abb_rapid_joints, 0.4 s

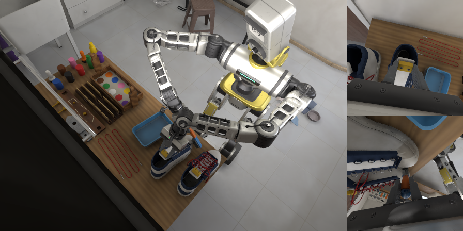R joints 95 60 -112 121 109 -37 101, 380 -101 894, 7 67 -74, -81 -39 -43, 21. L joints 98 -5 -98 63 77 -74 65, 564 -94 962, 45 -5 -89, -12 -99 0, 35. Torso joints 372. Base. Camera 820 93 1859, -41 -27 -87, -62 78 5
T_ROB_R: MoveAbsJ [94.7,60.2,-111.7,120.5,109.1,-37.1,101.3], vmax, fine, tool0;
T_ROB_R: g_MoveTo 21.4;
T_ROB_L: MoveAbsJ [97.9,-5.3,-97.8,63.0,76.6,-73.6,65.2], vmax, fine, tool0;
T_ROB_L: g_MoveTo 34.7;
Set_torso [372.3];
Set_base [0.0,0.0,0.0];

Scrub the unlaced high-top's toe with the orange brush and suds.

T_ROB_R: MoveAbsJ [100.8,55.6,-118.5,123.9,91.8,-32.4,129.6], vmax, fine, tool0;
T_ROB_R: g_MoveTo 0.0;
T_ROB_L: MoveAbsJ [97.8,-5.4,-97.9,62.9,76.7,-73.6,65.1], vmax, fine, tool0;
T_ROB_L: g_MoveTo 0.2;
Set_torso [373.8];
